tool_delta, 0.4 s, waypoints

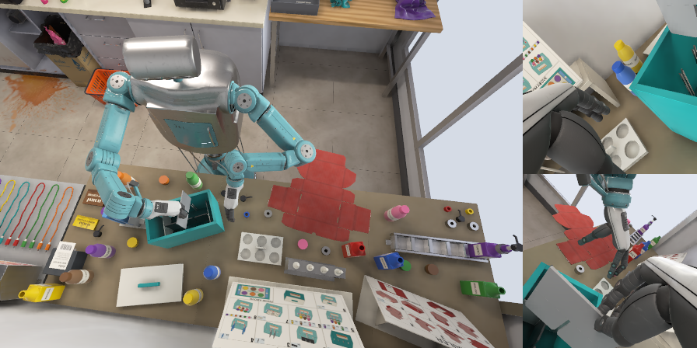R -316 886 207, 4 100 1, 100 -4 2, 0, tips 15 39 123, 21 52 124, 2 51 124. L -126 970 258, 0 100 0, 12 0 99, 96, tips 15 12 123, 21 -106 124, 4 -106 125. Base. Camera 1205, -1 93 38, 100 1 0

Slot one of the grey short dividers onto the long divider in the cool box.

R500504580501502462501t502531484i499481490m504487492 L500500500
